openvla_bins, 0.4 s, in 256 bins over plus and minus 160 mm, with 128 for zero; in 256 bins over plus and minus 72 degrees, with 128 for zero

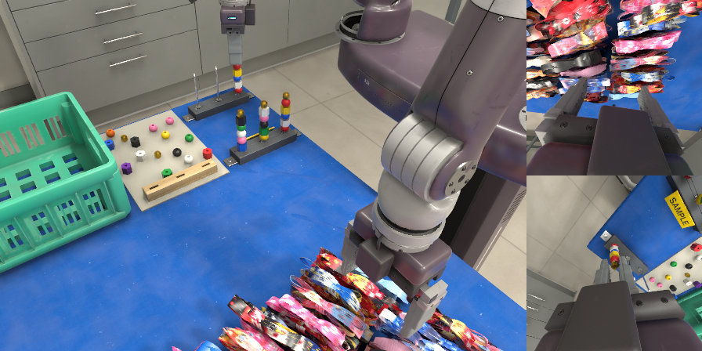R -63 -275 953, 0 74 68, -2 68 -74, 19. L 146 146 517, 0 73 68, -56 -56 61, 94. Base. Camera 566, 0 -73 -68

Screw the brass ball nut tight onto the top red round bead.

129 128 128 128 67 72 53 128 128 128 128 128 128 255 128 128 128
